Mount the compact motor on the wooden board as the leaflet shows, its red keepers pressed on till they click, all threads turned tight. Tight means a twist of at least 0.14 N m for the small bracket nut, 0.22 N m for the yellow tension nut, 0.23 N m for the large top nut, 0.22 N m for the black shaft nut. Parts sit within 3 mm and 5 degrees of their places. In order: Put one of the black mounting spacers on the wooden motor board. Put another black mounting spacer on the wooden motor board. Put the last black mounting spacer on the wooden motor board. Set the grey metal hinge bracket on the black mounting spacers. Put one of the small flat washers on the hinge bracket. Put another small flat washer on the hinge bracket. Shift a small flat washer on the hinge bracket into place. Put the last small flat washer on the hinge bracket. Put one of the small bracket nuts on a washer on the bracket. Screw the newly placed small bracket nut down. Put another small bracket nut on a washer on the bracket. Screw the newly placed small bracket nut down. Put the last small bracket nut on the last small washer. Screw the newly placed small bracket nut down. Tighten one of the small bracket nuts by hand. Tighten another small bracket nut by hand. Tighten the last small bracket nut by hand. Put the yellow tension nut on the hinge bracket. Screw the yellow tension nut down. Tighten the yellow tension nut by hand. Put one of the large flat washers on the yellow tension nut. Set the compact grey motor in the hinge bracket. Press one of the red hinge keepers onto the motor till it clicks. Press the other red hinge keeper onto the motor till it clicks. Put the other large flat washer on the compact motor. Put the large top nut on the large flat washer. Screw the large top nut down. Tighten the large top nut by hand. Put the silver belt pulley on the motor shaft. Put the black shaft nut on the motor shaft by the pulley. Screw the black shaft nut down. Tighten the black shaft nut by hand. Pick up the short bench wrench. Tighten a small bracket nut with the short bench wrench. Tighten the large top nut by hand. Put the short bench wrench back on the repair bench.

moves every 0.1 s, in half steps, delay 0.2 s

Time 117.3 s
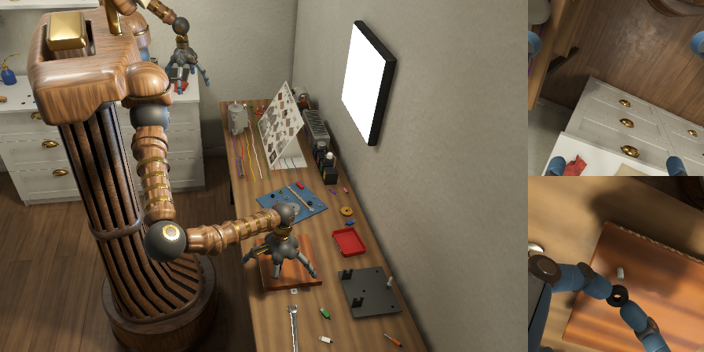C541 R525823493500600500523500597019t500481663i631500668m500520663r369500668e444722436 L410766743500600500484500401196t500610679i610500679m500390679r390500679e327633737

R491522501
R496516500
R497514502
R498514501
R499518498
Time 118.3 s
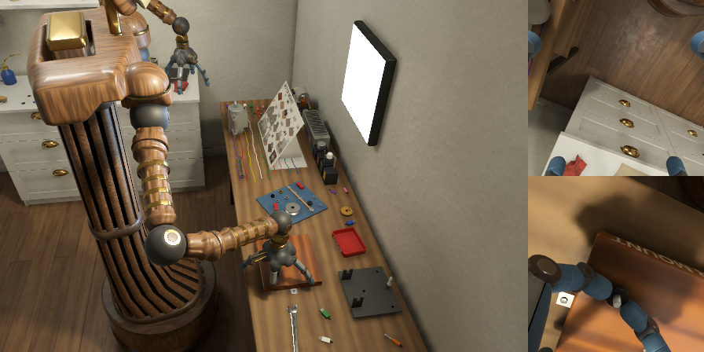C541 R523834494500600500523500597019t500481663i631500668m500520663r369500668e443728438 L410766743500600500484500401196t500610679i610500679m500390679r390500679e327633737

Rt500498500
Rt500498499m500502499
Rt500497500m500503500
Rt500495500i503500498m500505500r497500498
Rt500496500i508500495r492500494
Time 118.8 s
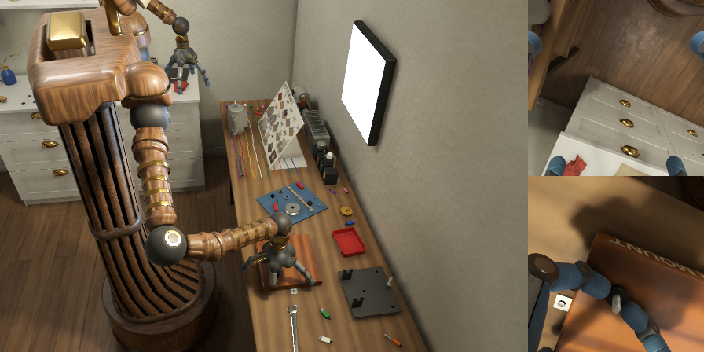C541 R523835494500600500523500597024t500478663i631500668m500522663r369500668e443729438 L410766743500600500484500401196t500610679i610500679m500390679r390500679e327633737

Ri509500494r490500493
Ri509500494r491500494
Ri507500494r493500495
Ri505500496r496500497
hold
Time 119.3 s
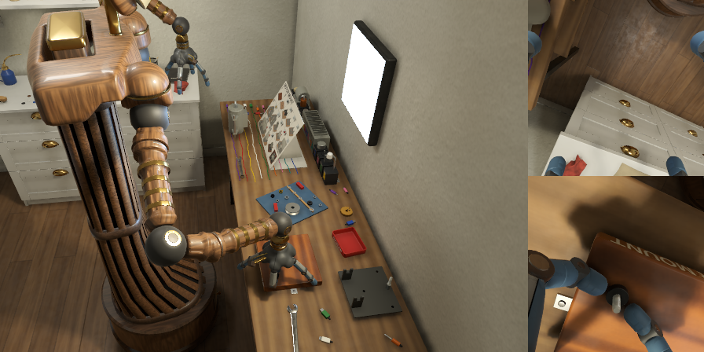C541 R523835494500600500523500597032t500474663i642500661m500526663r357500660e443729438 L410766743500600500484500401196t500610679i610500679m500390679r390500679e327633737

hold
R499484498502502499500t500495500m500506500r499500499
R499464498t500490503m500511505
R498442501500500500500t500487510m500516512e502462487
R501428509t500483515m500517515r498500498
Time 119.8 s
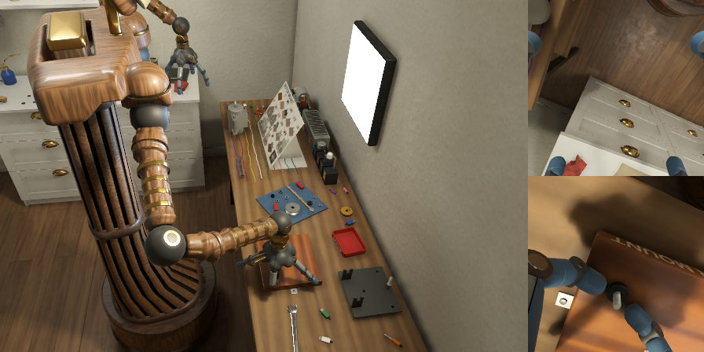C541 R523832494500600500524499597042t500469664i646500658m500531664r355500659e442728437 L410766743500600500484500401196t500610679i610500679m500390679r390500679e327633737

R511432526500506500500t500484511m500516510
R522450548502514499500
R532476572502520499500
R540498586501524497500
R544508592501524497500t500499500
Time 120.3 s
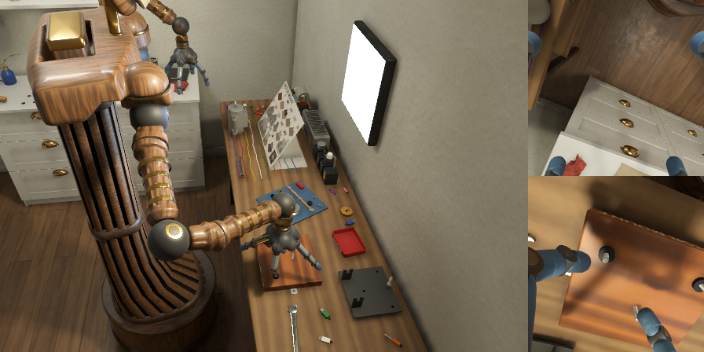C541 R528817504501600501533499594083t500449679i646500658m500551678r356500659e450723438 L410766743500600500484500401196t500610679i610500679m500390679r390500679e327633737

R543508593501524497500
R542506592501526497500
R542506592502526496500e572532552
R542506592502524496500
R542506592502524496500
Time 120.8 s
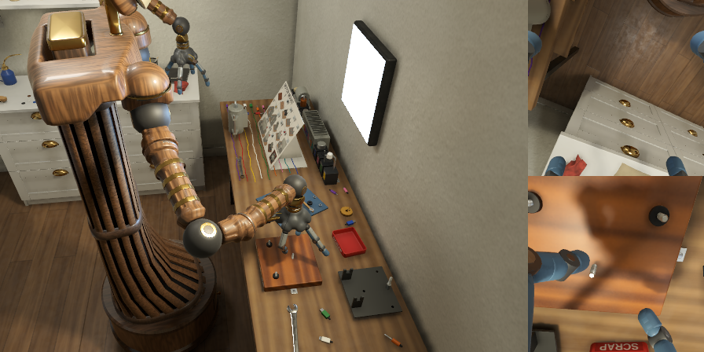C541 R540820529503600501555498584084t500448679i646500658m500552679r356500659e470734451 L410766743500600500484500401196t500610679i610500679m500390679r390500679e327633737

R542506592502524496500
R542506592502524496500
R542506592502526496500
R542506592502526496500e557522575
R542508592502524496500e556518576
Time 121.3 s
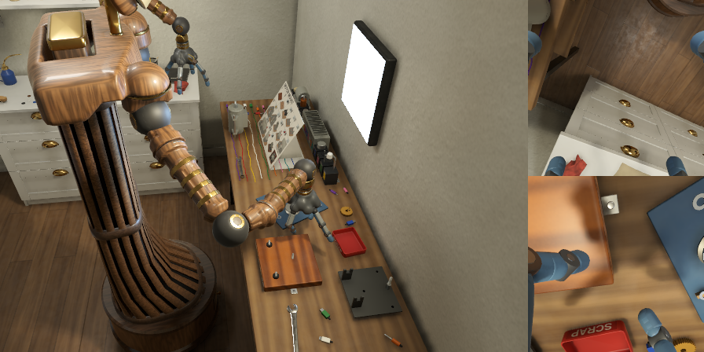C541 R553822555505600501573495568084t500448679i646500658m500552679r356500659e487743470 L410766743500600500484500401196t500610679i610500679m500390679r390500679e327633736

R543506591504524495500e552516578
R543506591504524495500
R542506589504524495500
R541508590503524498500
R542506589503524498500e541502587
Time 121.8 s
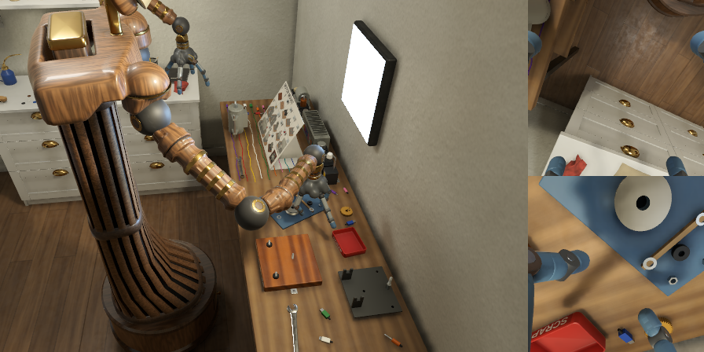C541 R564824578508600502586493550084t500448679i646500658m500552679r356500659e499746488 L410766743500600500484500401196t500610679i610500679m500390679r390500679e327633736

R540504581504522495500
R534502568504520495500
R523502549502514496500
R516500530502508496500
R508500514502504496500
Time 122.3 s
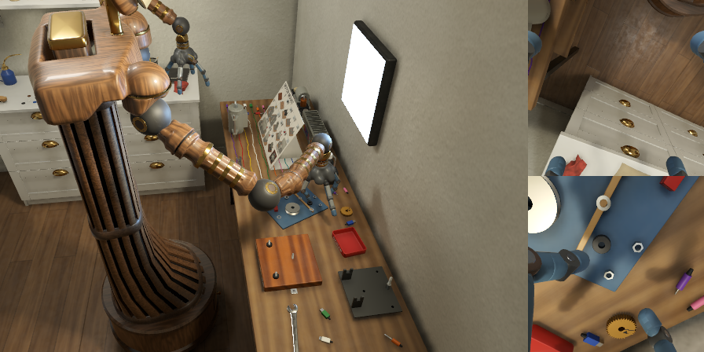C541 R575826602509600502595491530084t500448679i646500658m500552679r356500659e510748513 L410767743500600499484499401196t500610679i610500679m500390679r390500679e326633736

hold
hold
hold
hold
hold
